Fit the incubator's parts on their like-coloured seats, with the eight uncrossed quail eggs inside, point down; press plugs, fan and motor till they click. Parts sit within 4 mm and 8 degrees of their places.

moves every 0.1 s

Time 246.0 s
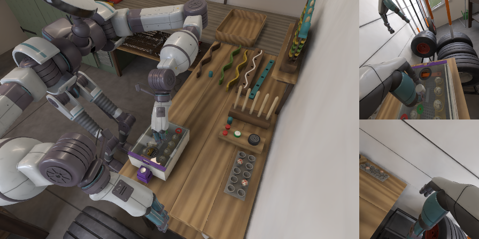C551 R471651293499600500590501455119t521486652i530630654m506630655e338630310 L477690377498600497495503600010t522463653i524421654m509445578e520622512

L501500500
L500501500500499499500
L499502500
L498503500501500498500
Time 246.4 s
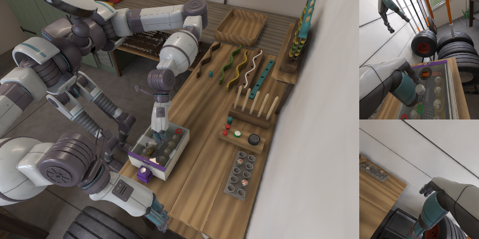C551 R471651293499600500590501455119t521486652i530630654m506630655e338630310 L477690377499600497494503600010t522463653i524421654m509445578e520622511

L499503500501500498500
L499503500500500498500
L499502500500500498500
L499501500
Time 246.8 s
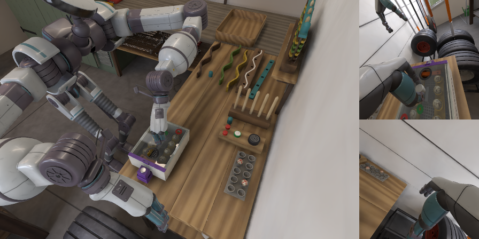C551 R471651293499600500590501455119t521486652i530630654m506630655e338630310 L477692377502600498494502600010t522463653i524421654m509445578e519622510

hold
L500501500
hold
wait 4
L500501500t502491498i501509498
